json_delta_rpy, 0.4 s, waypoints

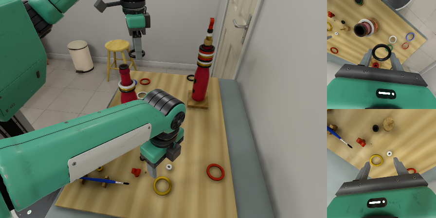R 640 -207 87, 0 1 -100, 61 79 1, 71. L 530 91 277, -1 0 -100, -31 95 1, 54. Base. Camera 659 -464 542, -5 73 -69, 100 8 1

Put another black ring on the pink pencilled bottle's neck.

{"right": {"position": {"x": 6.9, "y": -34.0, "z": -22.9}, "rotation": {"roll": 0.0, "pitch": -0.1, "yaw": -2.5}}, "left": {"position": {"x": -28.2, "y": -76.9, "z": 12.8}, "rotation": {"roll": -0.2, "pitch": 0.2, "yaw": -0.7}, "grip": 0.40}, "base": {"forward": 0.1, "left": 0.0, "turn_left": 0.0}}
